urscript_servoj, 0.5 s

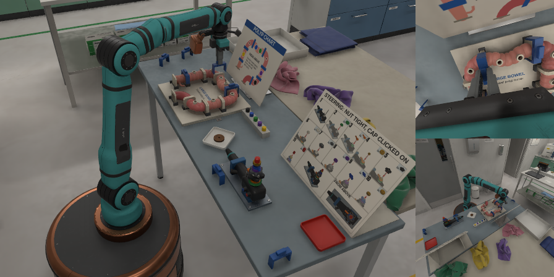R joints -6 6 90 0 84 -154, 717 69 986, 0 -1 -100, -34 -94 1, 11. Base. Camera -420 -1108 1848, 52 58 -63, 74 -67 0
servoj([-0.1066, 0.1057, 1.5724, -0.0048, 1.4643, -2.6855])
rq_move(230)
set_base([0.000, 0.000, 0.0000])

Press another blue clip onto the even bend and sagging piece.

servoj([-0.1131, 0.1093, 1.5974, -0.0175, 1.4378, -2.6860])
rq_move(255)
